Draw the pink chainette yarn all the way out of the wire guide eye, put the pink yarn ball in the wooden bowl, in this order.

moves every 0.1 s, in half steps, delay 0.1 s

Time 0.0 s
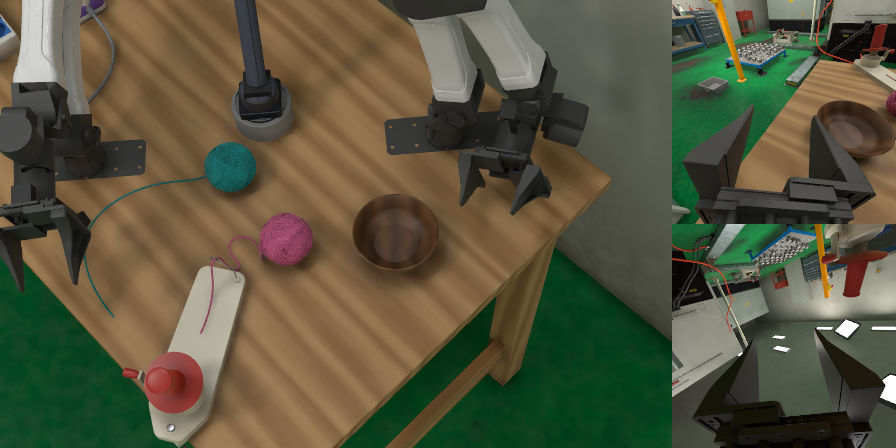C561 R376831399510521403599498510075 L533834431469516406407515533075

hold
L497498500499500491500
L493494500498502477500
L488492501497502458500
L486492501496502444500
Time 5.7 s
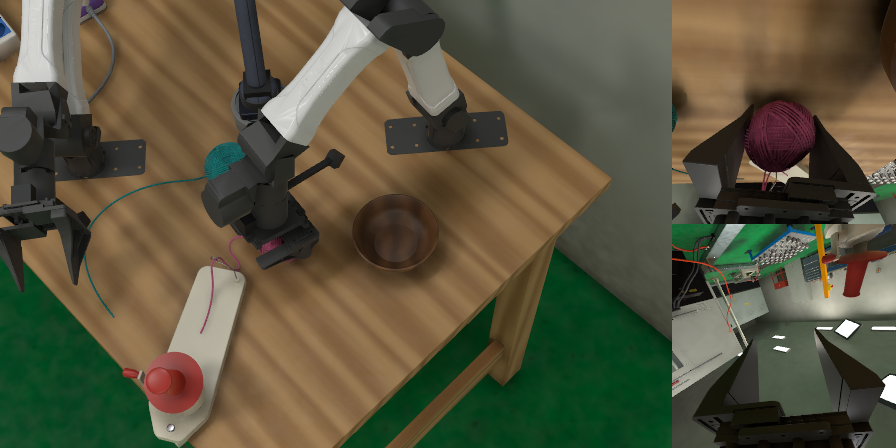C561 R376831399510521403599498510075 L461861435492599492560499420075

L494512505
L494510505503500500500
L495502504501500502500
L496478501496500508500
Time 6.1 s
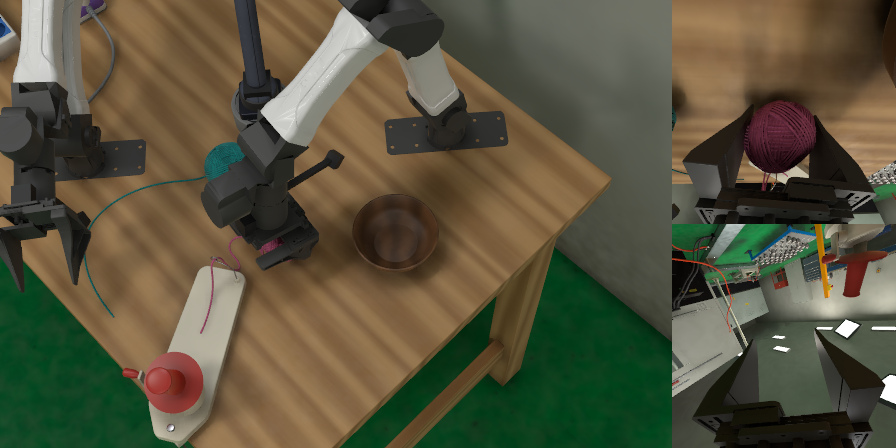C561 R376831399510521403599498510075 L461861435492599492561499421075

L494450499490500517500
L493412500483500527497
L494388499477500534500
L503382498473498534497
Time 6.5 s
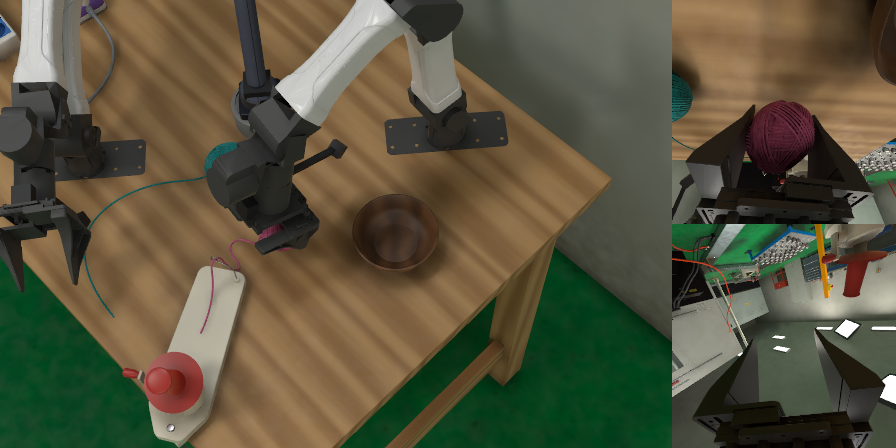C561 R376831399510521403599498510075 L460850435480597484561500421071

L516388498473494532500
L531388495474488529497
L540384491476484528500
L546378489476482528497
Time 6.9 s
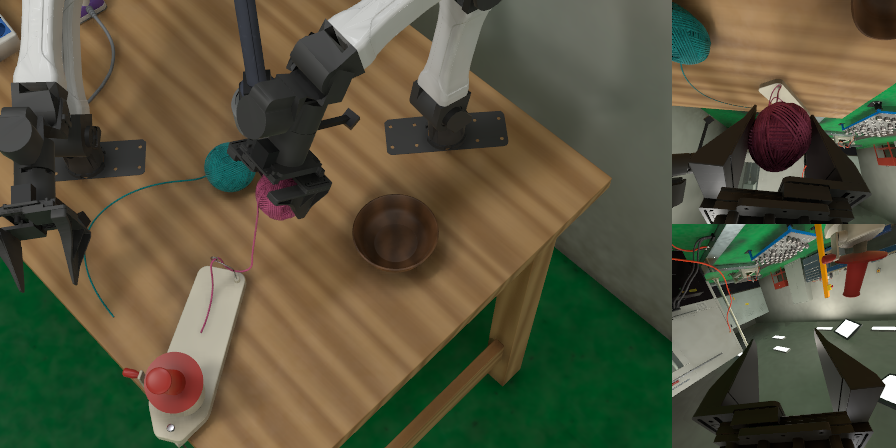C561 R376831399510521403599498510075 L463828433461586466564500424068

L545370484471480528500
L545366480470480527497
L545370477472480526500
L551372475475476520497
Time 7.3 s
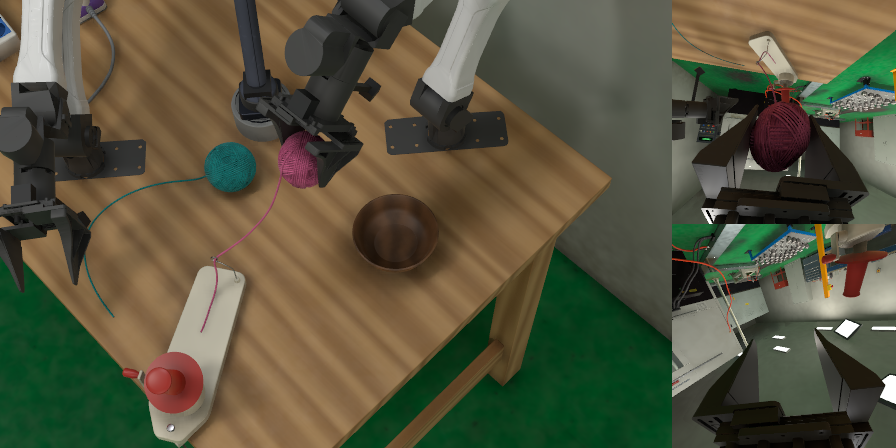C561 R376831399510521403599498510075 L471805431451571449572500431064

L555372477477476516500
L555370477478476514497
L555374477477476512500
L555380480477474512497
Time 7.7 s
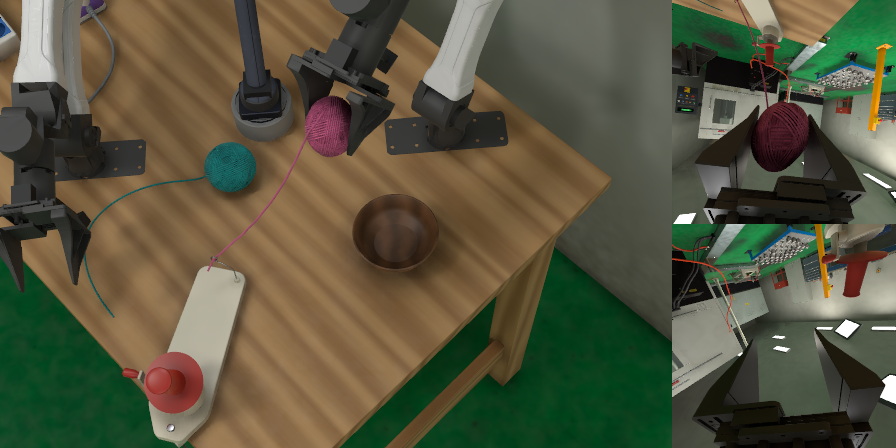C561 R376831399510521403599498510075 L480781426453556432582500443061

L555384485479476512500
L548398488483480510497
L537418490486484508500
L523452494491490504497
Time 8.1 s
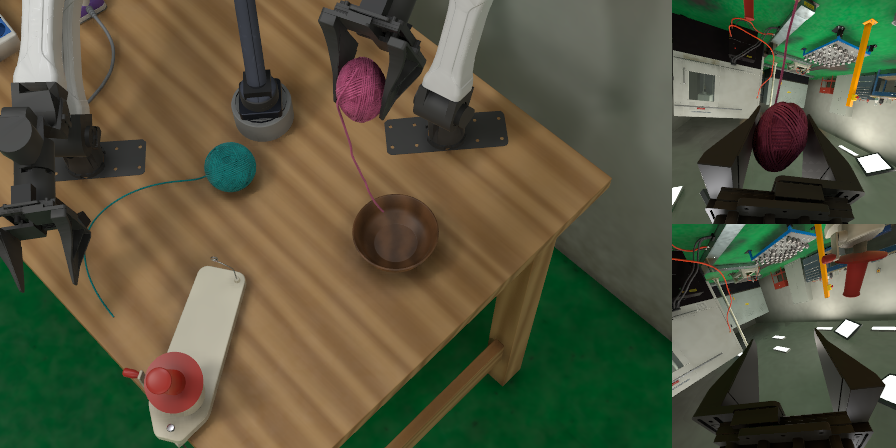C561 R376831399510521403599498510075 L489762424459545421589500454058

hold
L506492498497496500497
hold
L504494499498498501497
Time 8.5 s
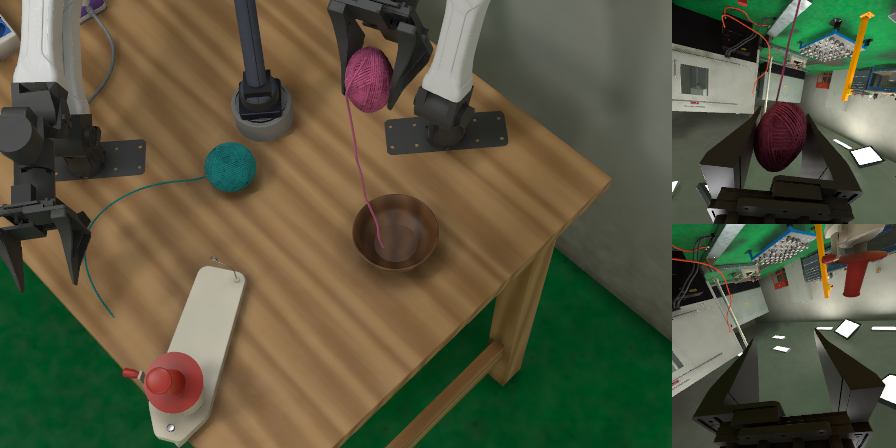C561 R376831399510521403599498510075 L491756423461541418590500457055

hold
L500494500498500501497
hold
hold
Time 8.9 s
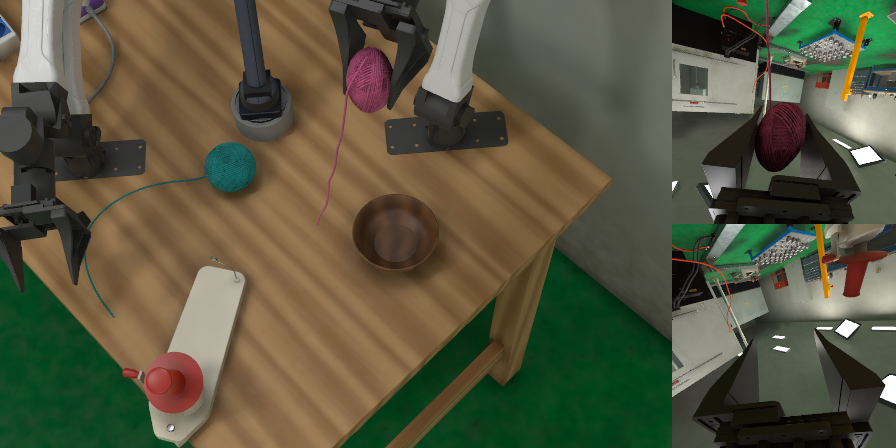C561 R376831399510521403599498510075 L491756423461541418590500457053

L503494500498498501497
hold
hold
L502494499498500501497
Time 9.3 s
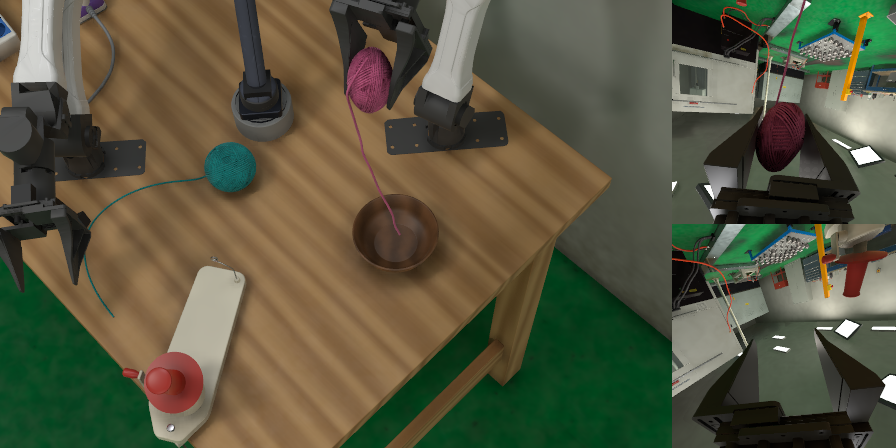C561 R376831399510521403599498510075 L491757423461542418591500458051

hold
hold
L506524505502498499497
L511556512505496496500
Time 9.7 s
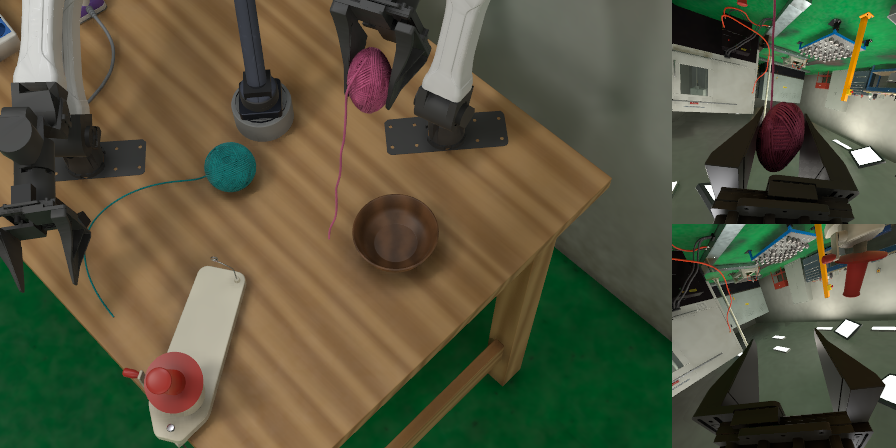C561 R376831399510521403599498510075 L491757423461542418590500457050

L516588518509496496500
L518600519510496497500
L521604519512496496497
L524606520512494496500
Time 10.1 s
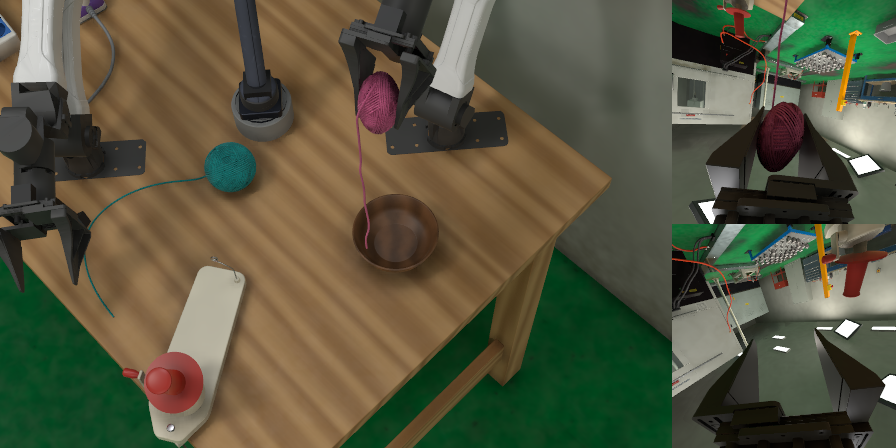C561 R376831399510521403599498510075 L494775427464550421591500459049

L521606522512494496500
L516610523512494496500
L512610516513488498500
L507610510513478498500
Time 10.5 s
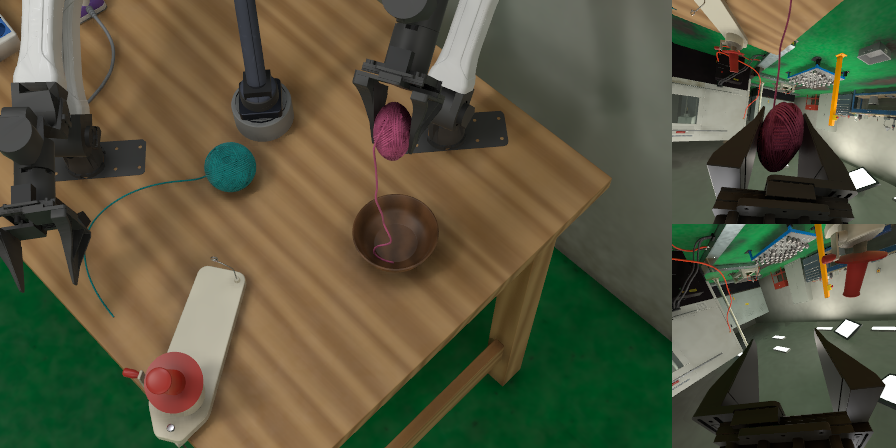C561 R376831399510521403599498510075 L499797432470559425593500462048

L502610506513470498500
L498610504516468498500
L501608502516466498500
L504604502516466498500
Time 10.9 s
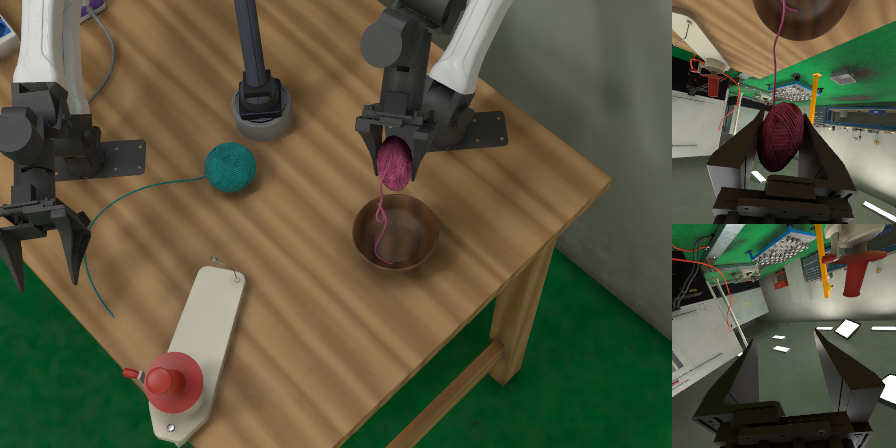C561 R376831399510521403599498510075 L499819433486568428598501481048

L507590503513470498500
L505572504512478499500
L504542502504488499500
L500518500500494500500
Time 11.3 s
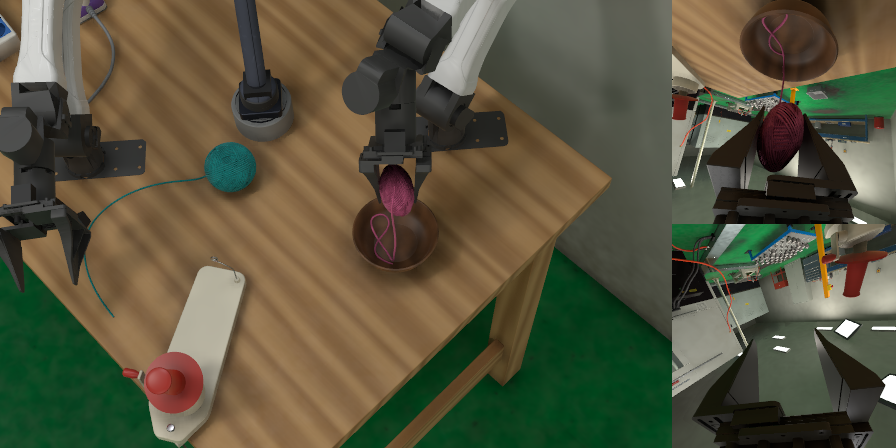C561 R376831399510521403599498510075 L501834434499574433600500498048

hold
hold
hold
hold
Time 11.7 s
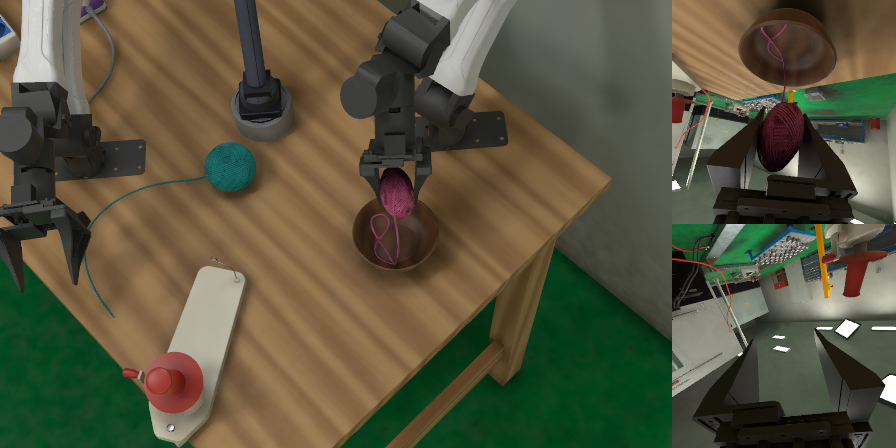C561 R376831399510521403599498510075 L501836434500575434600500500048

hold
hold
hold
L499504496
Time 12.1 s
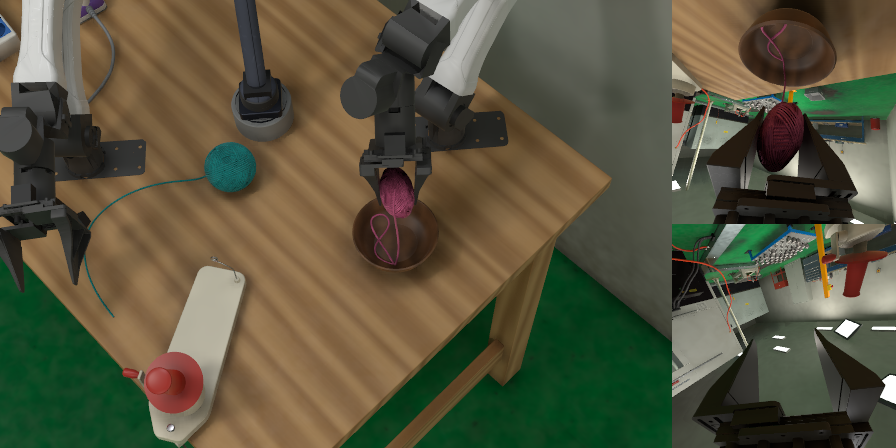C561 R376831399510521403599498510075 L501836434500575434600500500048

L494528492
L492556489
L494576492
L498580494
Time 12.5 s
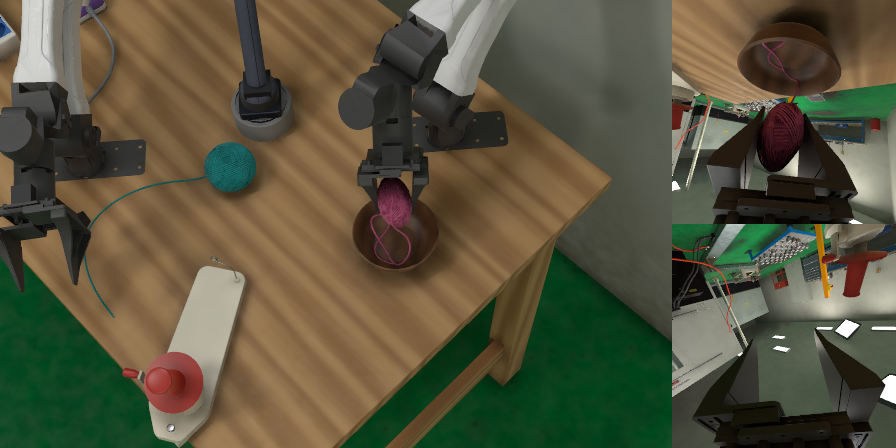C561 R376831399510521403599498510075 L500844433500575434600500500048

L499566496
L501550494
L502532496
L502522499
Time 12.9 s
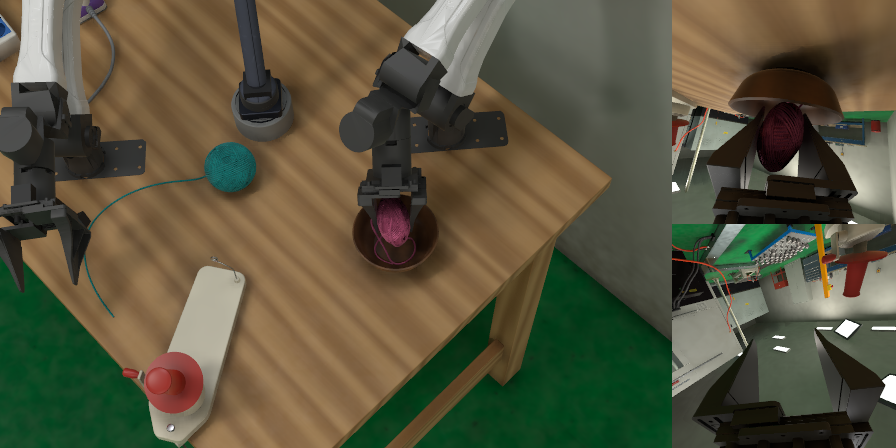C561 R376831399510521403599498510075 L500856433500574433600500500048

L502512499500500500500
hold
hold
hold
L500494500498500501527
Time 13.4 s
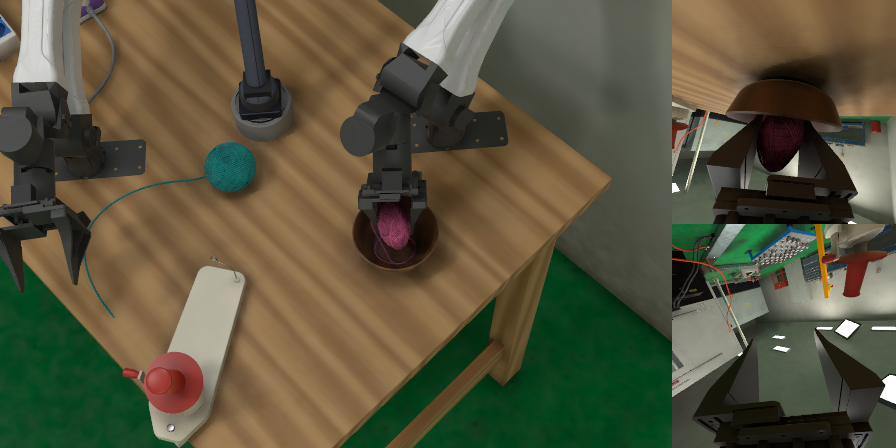C561 R376831399510521403599498510075 L500857433500575434600500500048

L500482503
L500452510
L499420513
L498392514
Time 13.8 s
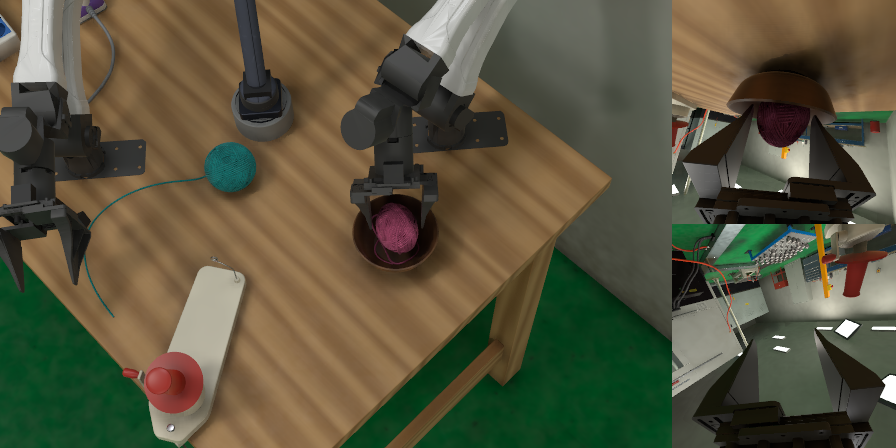C561 R376831399510521403599498510075 L500853435500575434600500500075

L499386516
L500392517
L501404514
L501426512
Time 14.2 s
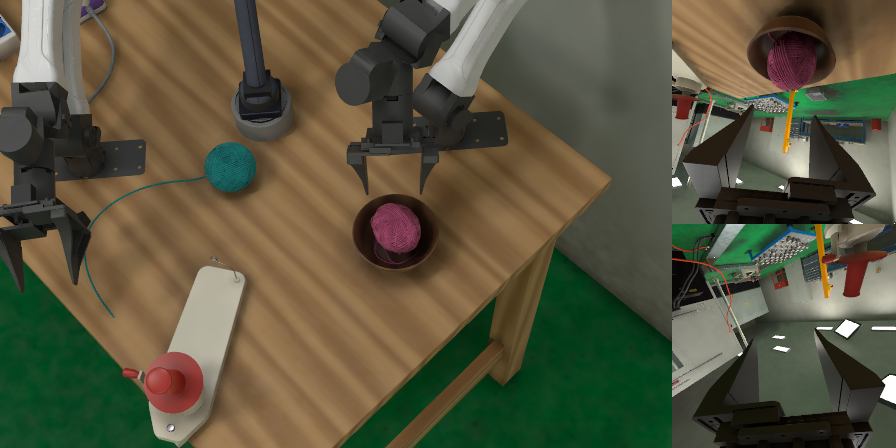C561 R376831399510521403599498510075 L500832438499575433600501499075

L499448508
L499472506
hold
hold
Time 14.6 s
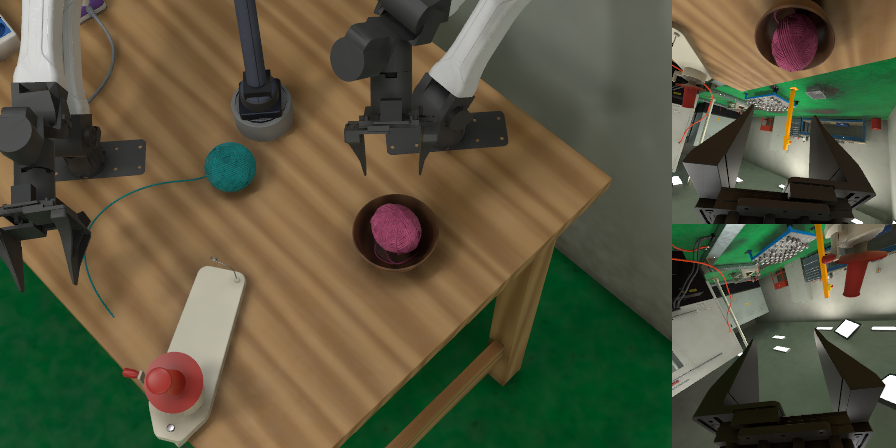C561 R376831399510521403599498510075 L500824440499575433600500499075

hold
hold
hold
hold
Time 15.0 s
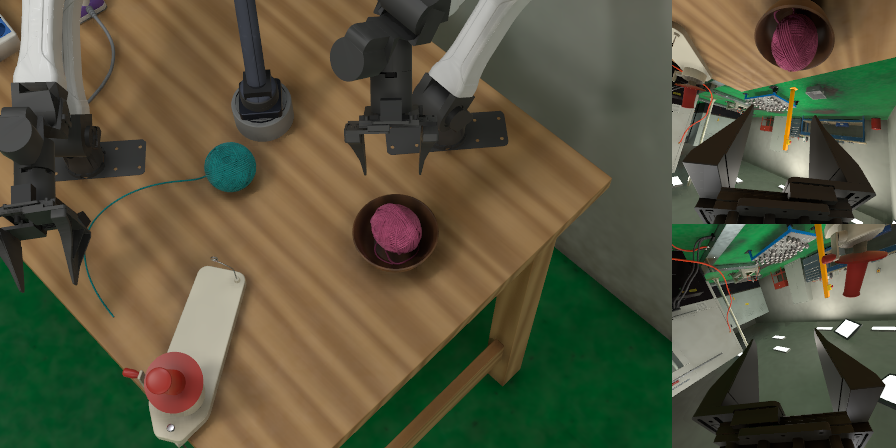C561 R376831399510521403599498510075 L500824440499575433600500499075

hold
hold
hold
hold
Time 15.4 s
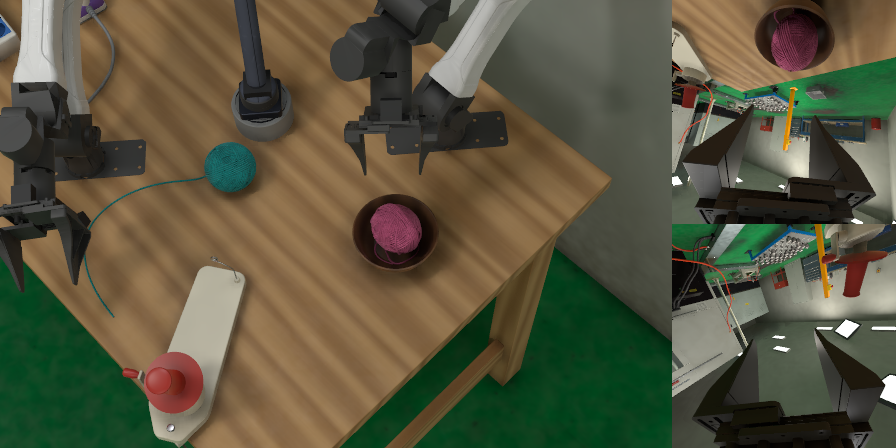C561 R376831399510521403599498510075 L500824440499575433600500499075

hold
hold
hold
hold
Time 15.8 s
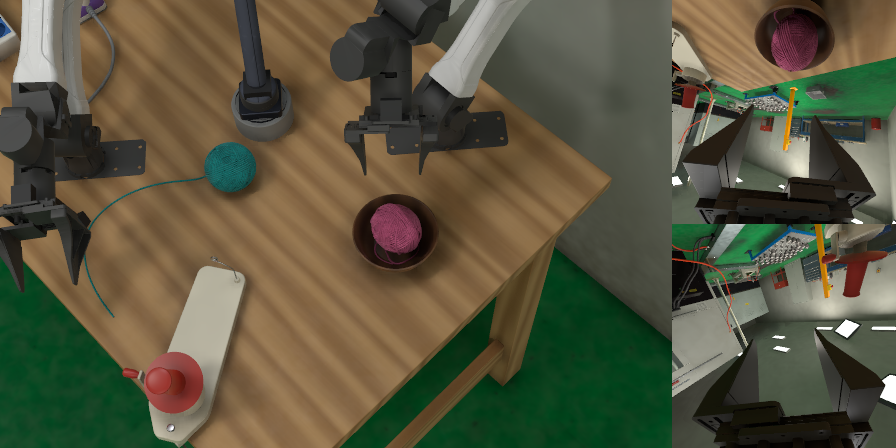C561 R376831399510521403599498510075 L500824440499575433600500499075

done
